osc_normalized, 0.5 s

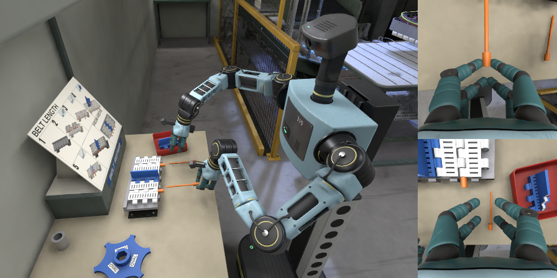R 530 -223 112, 32 -1 -95, -2 -100 0, 24, tips 18 -20 131, 19 20 131, -19 20 131, -19 -20 131. L 432 -26 71, 31 -21 -93, -4 -98 21, 9, tips 19 11 131, 19 -14 131, -19 -6 130, -19 6 130. Base. Camera 504 678 816, -11 -80 -60, -99 13 1

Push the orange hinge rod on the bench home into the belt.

[-0.033, -0.033, -0.014, 0.000, 0.000, 0.000, 0.58, 0.000, 0.000, 0.000, 0.000, 0.000, 0.000, 0.000, 0.000, 0.000, 0.000, 0.000, 0.000, 0.112, -0.197, -0.064, 0.000, 0.000, 0.000, 1.00, 0.000, 0.000, 0.000, 0.000, 0.000, 0.000, 0.000, 0.000, 0.000, 0.000, 0.000, 0.000, 0.000, 0.000, 0.000]
